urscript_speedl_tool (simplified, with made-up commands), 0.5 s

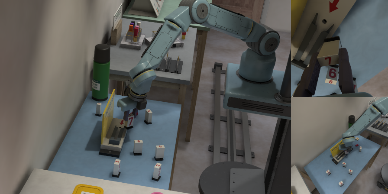R 41 952 1622, -11 99 13, 78 0 63, 29. Camera 1053, 4 47 88, 100 -9 0

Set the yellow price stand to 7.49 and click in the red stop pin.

speedl(in_tool([0.089, 0.010, 0.008, 0.19, 0.01, -1.21]), a=5)
rq_move(184)
